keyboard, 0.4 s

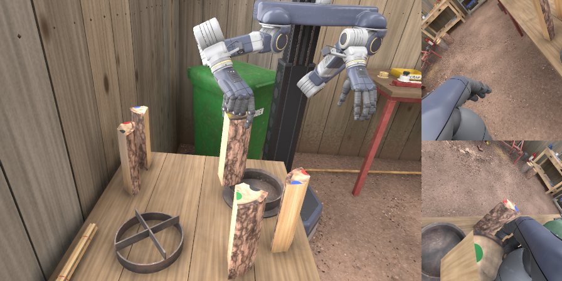R 88 315 700, -1 100 0, 69 1 -72, 45, tips 15 4 125, 15 85 126, 6 43 64, -10 41 57, -22 41 52. L 480 332 852, 0 100 0, -10 0 100, 96, tips 15 12 123, 21 -106 124, 4 -106 125, -13 -107 122, -28 -104 102. Base. Camera 586, 2 48 87, 100 -5 0

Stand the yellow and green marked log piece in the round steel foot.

R> d83 f4 s26 q1 x14 middle 0 2 -1 ring 0 2 -1 little 0 1 -1
